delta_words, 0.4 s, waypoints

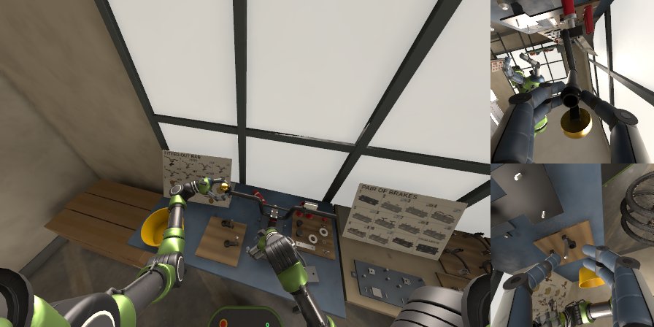R 35 706 250, -45 88 15, -49 -10 -86, 32, tips 0 -25 145, 12 24 146, -12 24 147. L -84 637 469, 96 1 -29, 28 -30 91, 22, tips 0 20 145, 12 -19 146, -12 -19 146. Base. Camera 1652, 0 69 72, 100 0 0

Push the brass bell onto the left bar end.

R right 1 open 1t500500500i500500500m500500500 L right 30 near 10 tipnear 4 cw 4 tipright 13 close 14t500494498i500507498m500506498 B500500500
